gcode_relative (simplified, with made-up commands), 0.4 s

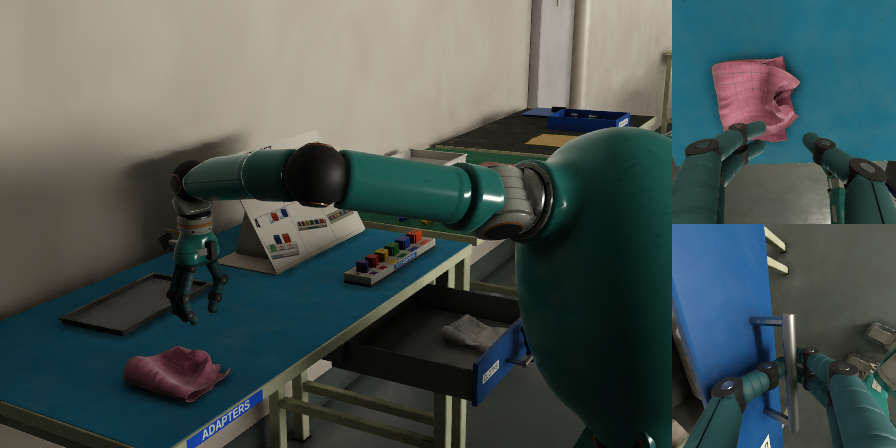R 299 -133 673, 43 19 -88, -81 -34 -48, 0, tips 0 -2 142, 12 9 146, -12 9 146. L 422 604 916, 0 0 -100, 31 -95 0, 40, tips 0 29 146, 12 -27 146, -12 -28 147. Base. Camera -881 1238 1481, 78 -56 -28, -59 -81 -2

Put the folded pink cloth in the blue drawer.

T2 G91 G1 X-4.8 Y95.4 Z1.3 A0.1 B-0.2 C-0.9 S40.1
